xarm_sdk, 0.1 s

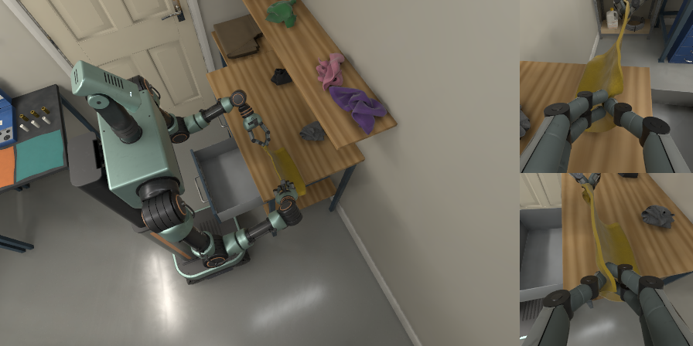R 487 -134 961, 20 73 -66, 98 -15 13, 0, tips 0 -7 146, 12 4 148, -12 7 148. L 488 99 963, 21 -72 -67, -98 -15 -14, 0, tips 0 6 145, 12 -6 146, -12 -7 147. Base. Camera 277 -608 2148, 10 43 -90, 93 -35 -6
right.set_servo_cartesian([487.2, -134.5, 960.7, 168.7, -47.8, 89.9])
right.set_gripper_position(0)
right.move_thumb(0.0, -6.9, 146.0)
right.move_index(11.5, 4.5, 147.9)
right.move_middle(-11.5, 7.1, 147.7)
left.set_servo_cartesian([488.2, 98.9, 963.0, -168.1, -47.2, -89.9])
left.set_gripper_position(0)
left.move_thumb(0.0, 6.0, 145.3)
left.move_index(11.5, -6.2, 146.3)
left.move_middle(-11.5, -7.5, 146.5)
base.move(0.0, 0.0, 0.0)

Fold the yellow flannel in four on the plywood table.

right.set_servo_cartesian([473.6, -134.6, 946.5, 168.8, -47.8, 89.9])
right.move_thumb(0.0, 17.7, 132.0)
right.move_index(11.5, -16.1, 137.2)
right.move_middle(-11.5, -12.1, 137.8)
left.set_servo_cartesian([473.8, 98.8, 948.8, -168.3, -47.1, -89.9])
left.move_thumb(0.0, -16.3, 132.0)
left.move_index(11.5, 10.4, 137.5)
left.move_middle(-11.5, 9.5, 137.5)
base.move(0.0, -0.2, 0.0)
